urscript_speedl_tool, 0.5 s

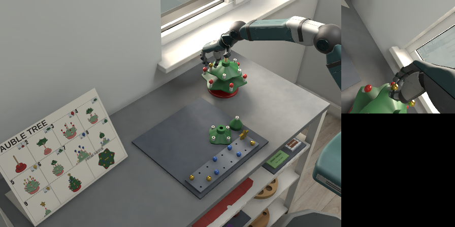R 174 1046 1430, 7 99 10, -85 0 53, 23, tips 15 28 125, 24 66 125, 7 66 125. Camera 1195, 0 68 73, 100 0 0

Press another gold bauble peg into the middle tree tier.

speedl(in_tool([0.012, -0.010, -0.040, 0.00, 0.00, -0.02]), a=5)
rq_move(188)
set_thumb([0.000, 0.000, 0.000])
set_index([0.000, 0.000, 0.000])
set_middle([0.000, 0.000, 0.000])
